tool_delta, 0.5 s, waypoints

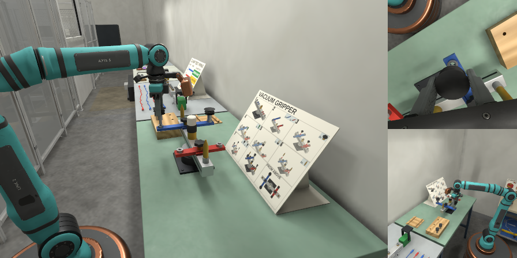R -149 316 892, 0 100 0, 3 0 100, 48. Camera 513, -1 41 91, 100 2 0

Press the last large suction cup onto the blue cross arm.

R502501507500500500490
